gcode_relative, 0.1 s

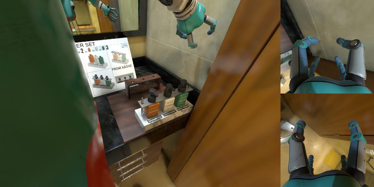R 236 -437 626, 56 -3 -83, -7 -100 -1, 126, tips 0 -73 123, 72 0 123, 0 72 123, -72 0 123. L 537 344 332, 82 10 -57, 48 42 77, 66, tips 0 40 123, 39 0 123, 0 -40 123, -39 0 123. Base. Head 58 38. Camera 121 73 407, 42 67 -62, 85 -53 0

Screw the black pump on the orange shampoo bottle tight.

M2
